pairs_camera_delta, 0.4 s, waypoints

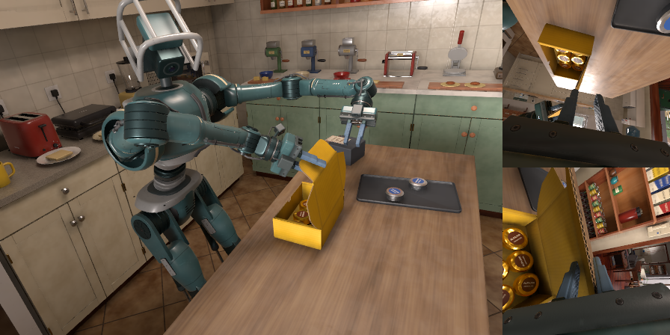R 185 1 900, 93 36 8, 33 -71 -62, 24. L 324 -83 1058, -32 90 -30, 87 15 -47, 28. Base. Camera 1512, -10 -89 -45

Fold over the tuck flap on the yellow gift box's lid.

R: position x=+5 y=-22 z=-18 rotation rx=+8.9 ry=-7.8 rz=+15.3 grip=+31 | L: position x=+0 y=+0 z=+0 rotation rx=+0.5 ry=+0.4 rz=-0.2 | base forward=+0 left=+0 turn_left=+0.0
